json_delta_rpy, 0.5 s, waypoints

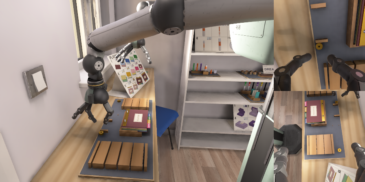R 541 -245 263, 1 58 -82, 100 0 1, 126, tips 0 -75 145, 23 102 129, 0 73 147, -23 100 131. L 667 71 84, -1 0 -100, -98 19 1, 31, tips 0 25 145, 23 -102 129, 0 -24 147, -23 -103 129. Base. Camera 473 642 455, 7 -92 -38, -100 -7 0

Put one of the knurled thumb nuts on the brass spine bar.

{"right": {"position": {"x": 0.0, "y": -0.2, "z": 0.0}, "grip": 0.93, "thumb": {"thumb_x": 0.0, "thumb_y": 6.7, "thumb_z": -0.7}, "index": {"index_x": 0.0, "index_y": 0.1, "index_z": -0.1}, "middle": {"middle_x": 0.0, "middle_y": -7.6, "middle_z": 0.2}, "ring": {"ring_x": 0.0, "ring_y": 2.0, "ring_z": -2.0}}, "left": {"position": {"x": 2.1, "y": -1.2, "z": -54.0}, "rotation": {"roll": -0.4, "pitch": -0.2, "yaw": 0.0}, "thumb": {"thumb_x": 0.0, "thumb_y": 0.6, "thumb_z": 0.0}, "index": {"index_x": 0.0, "index_y": -0.3, "index_z": -0.3}, "middle": {"middle_x": 0.0, "middle_y": 0.0, "middle_z": -0.6}, "ring": {"ring_x": 0.0, "ring_y": 0.6, "ring_z": 0.8}}, "base": {"forward": 0.0, "left": 0.1, "turn_left": 0.0}}
